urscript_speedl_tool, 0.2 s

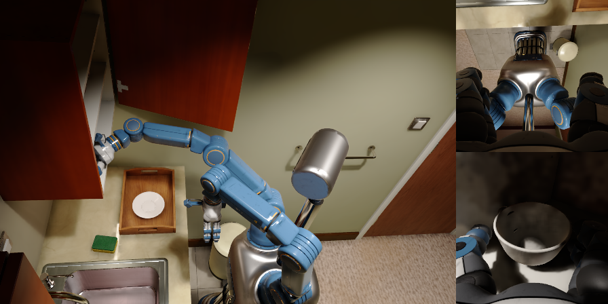R -375 1021 804, -71 18 -68, -69 0 72, 100, tips 0 -62 116, 15 60 117, -15 61 117. L 74 1081 665, 0 100 0, -14 0 99, 115, tips 0 72 116, 15 -71 117, -15 -71 117. Camera 1532, 9 74 67, 99 -13 0

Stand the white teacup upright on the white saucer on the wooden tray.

speedl(in_tool([0.007, 0.000, 0.029, 0.00, 0.00, 0.00]), a=5) # right
rq_move(50) # right
set_thumb([0.000, 0.015, 0.001]) # right
set_index([0.000, -0.014, 0.000]) # right
set_middle([0.000, -0.015, 0.000]) # right
speedl(in_tool([0.000, 0.000, 0.000, 0.00, 0.00, 0.00]), a=5) # left
rq_move(0) # left
set_thumb([0.000, 0.000, 0.000]) # left
set_index([0.000, 0.000, 0.000]) # left
set_middle([0.000, 0.000, 0.000]) # left
